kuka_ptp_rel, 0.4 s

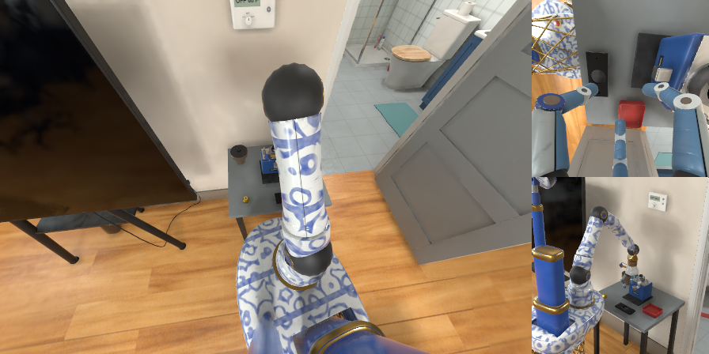R joints -5 26 -29 122 21 37 0, 423 -124 824, 1 0 -100, 79 -62 0, 71, tips 0 -44 146, 38 22 146, -37 21 146. Torso joints 464. Base. Camera 7 127 1476, 53 -19 -83, -34 -94 0

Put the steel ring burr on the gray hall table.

PTP_REL {A1 -3.77, A2 6.05, A3 -4.23, A4 -18.29, A5 1.66, A6 13.85, A7 21.88}
GRIP(74.3)
